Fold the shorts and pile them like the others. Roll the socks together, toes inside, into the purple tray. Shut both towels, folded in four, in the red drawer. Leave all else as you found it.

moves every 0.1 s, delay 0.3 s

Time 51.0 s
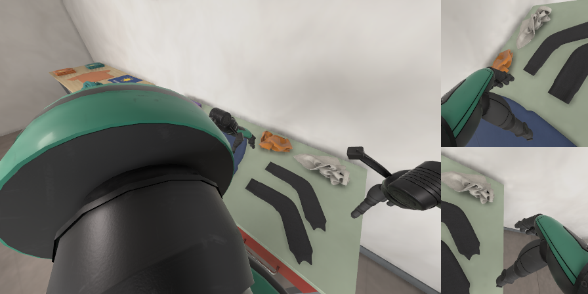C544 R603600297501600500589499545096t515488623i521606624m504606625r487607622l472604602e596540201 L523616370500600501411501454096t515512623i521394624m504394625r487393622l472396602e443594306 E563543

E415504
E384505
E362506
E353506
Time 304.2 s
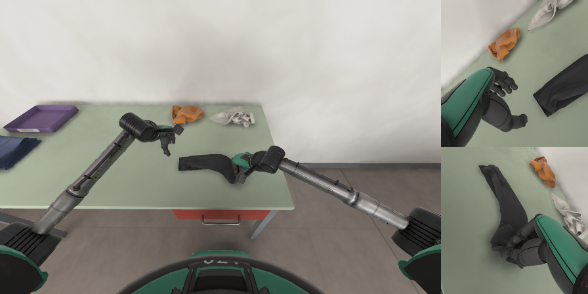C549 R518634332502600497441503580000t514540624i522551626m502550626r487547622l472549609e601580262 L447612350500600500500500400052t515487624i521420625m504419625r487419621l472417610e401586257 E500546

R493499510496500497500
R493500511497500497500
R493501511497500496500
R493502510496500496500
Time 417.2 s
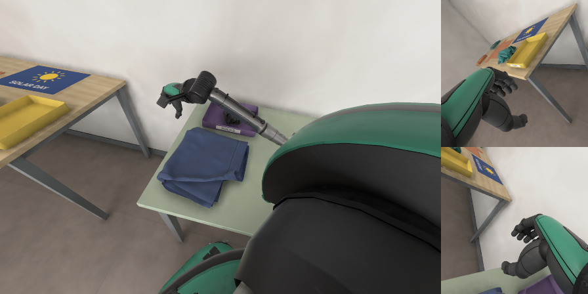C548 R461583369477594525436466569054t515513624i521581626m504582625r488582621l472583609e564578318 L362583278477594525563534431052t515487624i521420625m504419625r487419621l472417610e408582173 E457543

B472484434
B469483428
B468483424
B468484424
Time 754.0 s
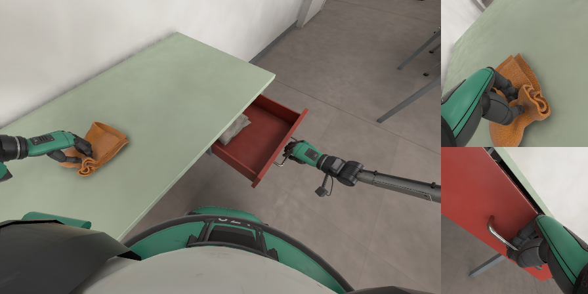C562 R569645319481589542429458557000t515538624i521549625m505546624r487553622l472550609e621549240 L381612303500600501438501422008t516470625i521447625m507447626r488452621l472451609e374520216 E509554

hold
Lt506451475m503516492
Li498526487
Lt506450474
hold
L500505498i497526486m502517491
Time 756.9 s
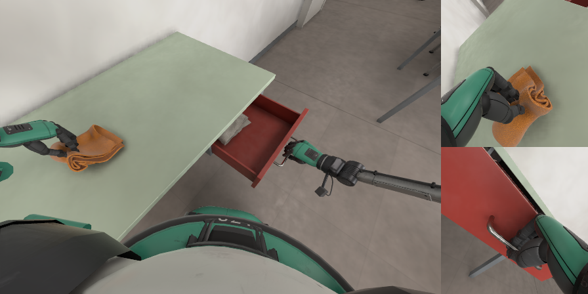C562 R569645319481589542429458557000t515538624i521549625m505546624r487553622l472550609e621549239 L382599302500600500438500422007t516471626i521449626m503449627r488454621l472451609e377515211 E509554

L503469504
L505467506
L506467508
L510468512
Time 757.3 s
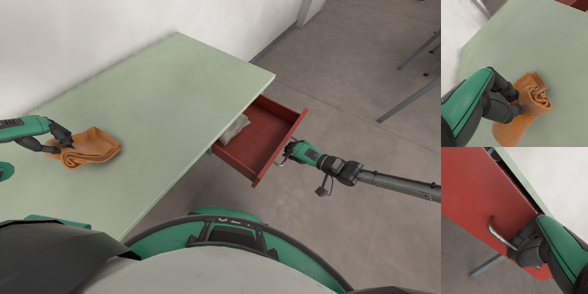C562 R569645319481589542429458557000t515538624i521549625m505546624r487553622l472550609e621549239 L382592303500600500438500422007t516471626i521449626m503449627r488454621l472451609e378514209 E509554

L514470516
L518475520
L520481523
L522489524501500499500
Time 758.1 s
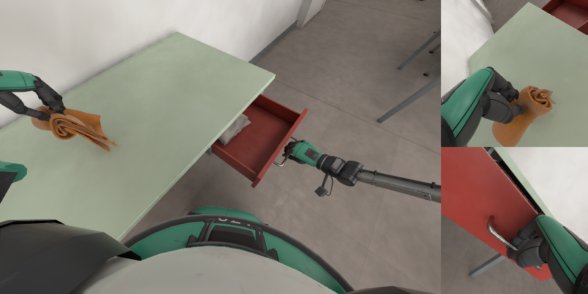C562 R568645319481589542429458557000t515538624i521549625m505546624r487553622l472550609e621549239 L392571314500600500438500422007t516471626i521449626m503449627r488454621l472451609e377510215 E509554

L521499522i497527486
L517500517502500499500
L513500513
L507499507
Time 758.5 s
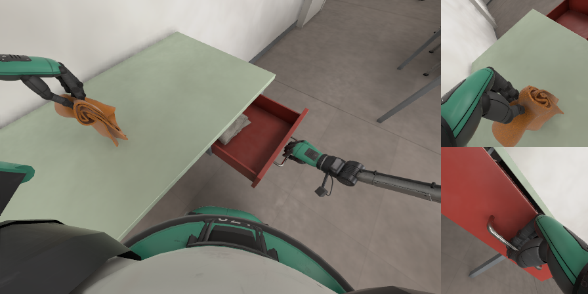C562 R568645319481589542429458557000t515538624i521549625m505546624r487553622l472550609e621549239 L403569326503600503438505422007t516471625i521449626m503449627r488454621l472451609e374512225 E509554

hold
hold
hold
hold
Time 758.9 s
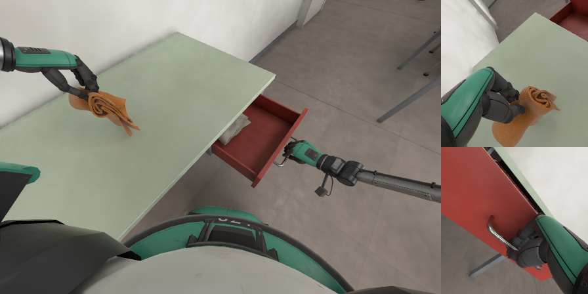C562 R568645319481589542429458557000t515538624i521549625m505546624r487553622l472550609e621549239 L409569331504600505437506422006t516470625i521448626m503449627r488454621l472451609e372514231 E509554

hold
hold
hold
hold
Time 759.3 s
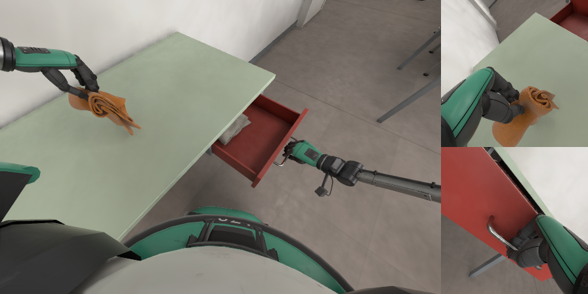C562 R568645319481589542429458557000t515538624i521549625m505546624r487553622l472550609e621549239 L409569331504600505438507422006t516470625i521448626m503449627r488454621l472451609e372514230 E509554

hold
hold
hold
hold
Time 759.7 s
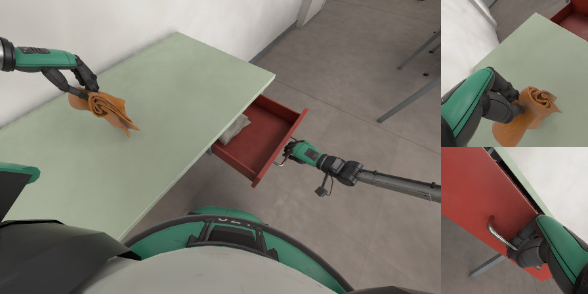C562 R568645319481589542429458557000t515538624i521549625m505546624r487553622l472550609e621549239 L409569331504600505438507422006t516470625i521448626m503449627r488454621l472451609e372514230 E509554

hold
hold
hold
hold
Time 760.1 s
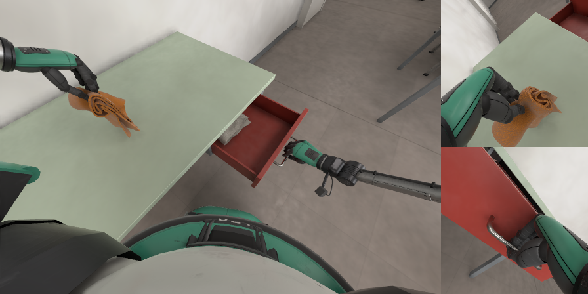C562 R568645319481589542429458557000t515538624i521549625m505546624r487553622l472550609e621549239 L409569331504600505438507422006t516470625i521448626m503449627r488454621l472451609e372514230 E509554

hold
hold
hold
hold
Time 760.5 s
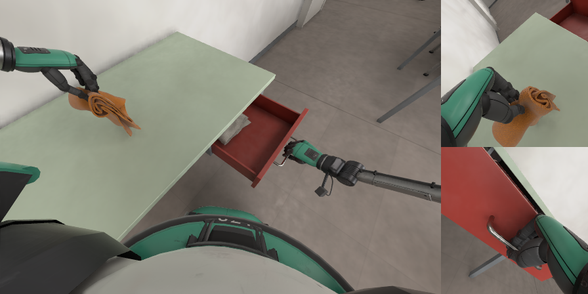C562 R568645319481589542429458557000t515538624i521549625m505546624r487553622l472550609e621549239 L409569331504600505438507422006t516470625i521448626m503449627r488454621l472451609e372514230 E509554

hold
hold
hold
hold
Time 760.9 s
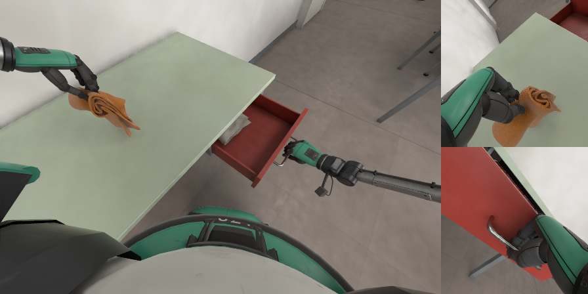C562 R568645319481589542429458557000t515538624i521549625m505546624r487553622l472550609e621549239 L409569331504600505438507422006t516470625i521448626m503449627r488454621l472451609e372514230 E509554

hold
hold
hold
hold
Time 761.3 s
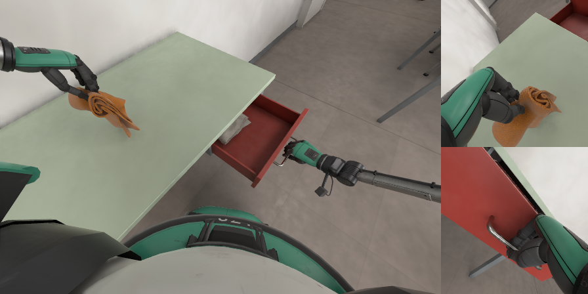C562 R568645319481589542429458557000t515538624i521549625m505546624r487553622l472550609e621549239 L409569331504600505438507422006t516470625i521448626m503449627r488454621l472451609e372514230 E509554

hold
hold
hold
L506499504501500500500
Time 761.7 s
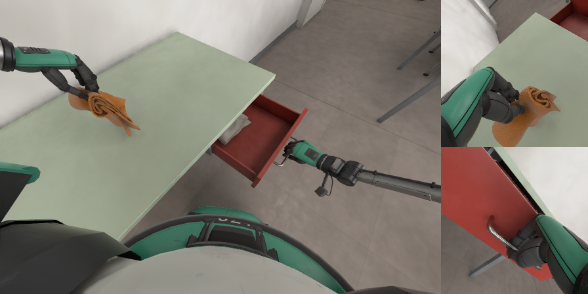C562 R568645319481589542429458557000t515538624i521549625m505546624r487553622l472550609e621549239 L409569331504600505438507422006t516470625i521448626m503449627r488454621l472451609e372514230 E509554

L513498508
L522498513502500499500
L528497516
L533496518503500499500
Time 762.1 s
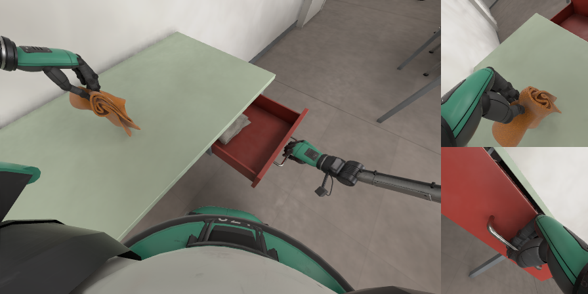C562 R569645319481589542429458557000t515538624i521549625m505546624r487553622l472550609e621549240 L411569333504600506438507422006t516470625i521448626m503449627r488454621l472451609e372514231 E509554

L535496518503500499500
L535497517503499499500
L535497517503499499500
L535497516503500499500
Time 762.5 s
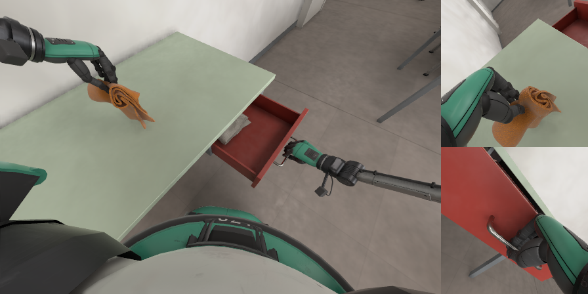C562 R568645319481589542429458557000t515538624i521549625m505546624r487553622l472550609e621549239 L423568339506599509438511423006t516470625i521448626m503449627r488454621l472451609e371517239 E509554

L536496516503500499500
L536497515503500499500
L536497514504500499500
L536498513504500500500
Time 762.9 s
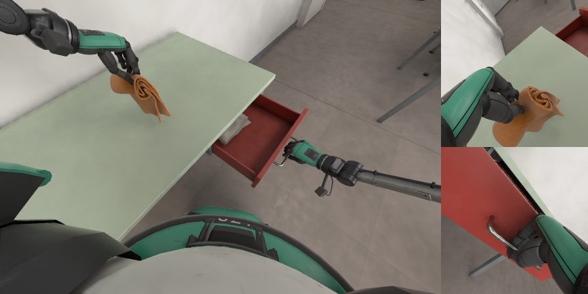C562 R568645319481589542429458557000t515538624i521549625m505546624r487553622l472550609e621549239 L437567346507599512438514423006t516470625i521448626m503449627r488454621l472451609e372524251 E509554

L536498513503500500500
L536499513503500499500
L536500512503499499500
L537500511504499499500e518514527
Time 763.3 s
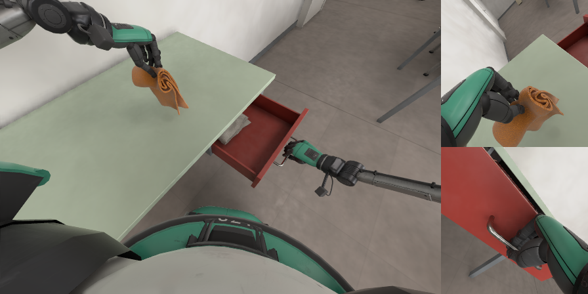C562 R568645319481589542429458557000t515538624i521549625m505546624r487553622l472550609e621549239 L453566352508598517438518423006t516470625i521448626m503449627r488454621l472451609e375534264 E509554

L537500510504500498500
L537499509504500498500
L537500508504500499500
L538500508504500499500
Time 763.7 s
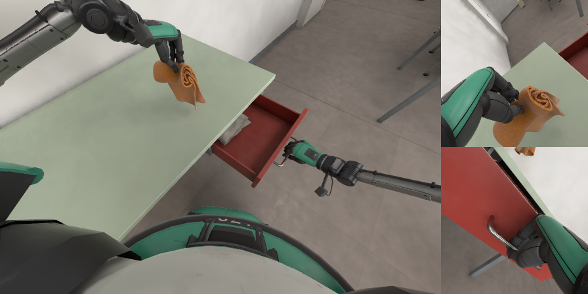C562 R568645319481589542429458557000t515538624i521549625m505546624r487553622l472550609e621549239 L468566358509597521439522424006t516470625i521448626m503449628r488454621l472451609e383542277 E509554

L539500508504499498500
L539499507504499498500
L539500505504500499500
L539500505504500499500
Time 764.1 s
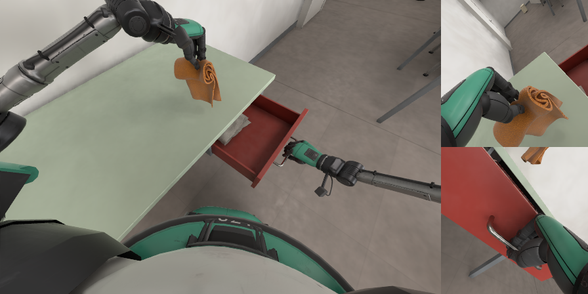C562 R568646320481589542429458557000t515538624i521549625m505546624r487553622l472550609e621549240 L482566361511596525439526425006t516470625i521448626m503448628r488454621l472451609e392547287 E509554

L539500505504500498500e528505518
Re500498503 L539499504504499498500
L539500503
L539499502504500499500
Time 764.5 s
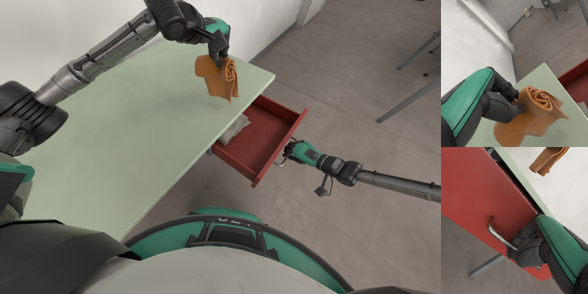C562 R568646320481589542429458557000t515538624i521549625m505546624r487553622l472550609e621549240 L498566364512595529440531426006t516469625i521448626m503448628r488454621l472451609e404552296 E509554

Rt502518493i499493497r501499500 L538500501504500498500
L539500500504500498500
L541500499504499498500
L543501497504499498500
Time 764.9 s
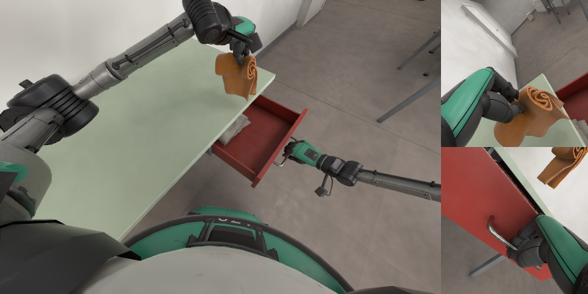C562 R568645319481589542429458557000t516538624i521549625m505546624r487553622l472550609e621548240 L515566366514593533441535427006t516469625i521448626m503448628r488454621l472451609e417553302 E509554

L543502496504500498500
L543503495504500499500e535501504
L541504495504499499500e534500502
L538505495504499498500e532502500
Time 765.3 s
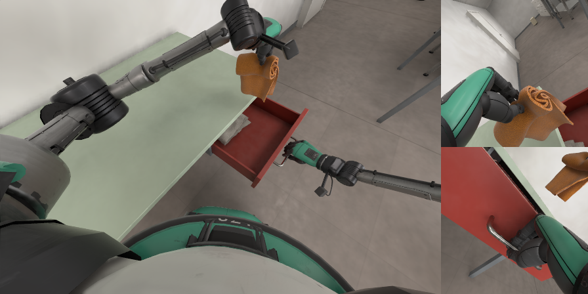C562 R568645319481589542429458557000t515538624i522550625m505546624r488552622l472550609e621548240 L535566365516591538443540428006t516469625i521448626m503448628r488454621l472451609e432555305 E509554

L534506496504500498500e528503497
L527511498504500498500e522505496
L521516499504500498500
L516524499503500498500
